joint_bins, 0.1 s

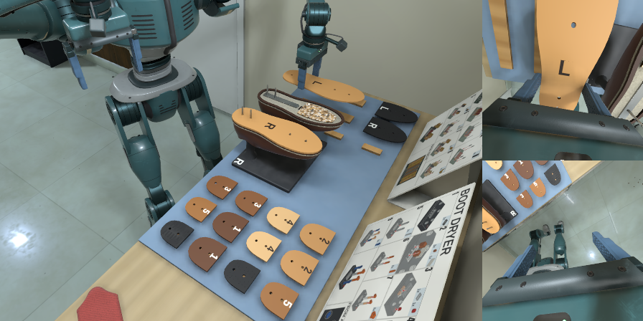R joints 125 58 -91 121 -59 105 -114, 329 -226 389, 0 0 -100, 0 -100 0, 110. L joints 89 88 -96 126 -95 84 -125, 330 370 163, 0 1 -100, 29 -96 -1, 79. Torso joints 432. Base. Camera 1035 -387 786, -59 41 -70, 57 82 0

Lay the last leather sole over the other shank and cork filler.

128 128 128 128 128 128 128 255 152 115 110 129 135 130 141 158 128 128 128 128
